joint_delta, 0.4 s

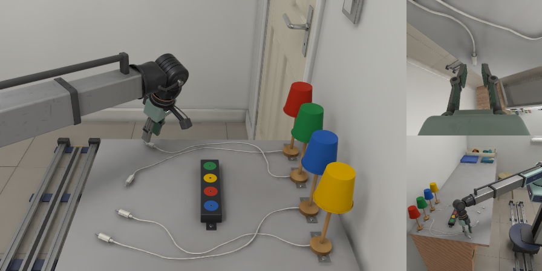R joints -42 87 262 142 19 -92 75, 628 619 51, -29 19 -94, -55 -83 0, 32. Torso joints 669. Camera 779 -328 692, 0 83 -56, 100 1 1

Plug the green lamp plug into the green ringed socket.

R504494500500510509514500
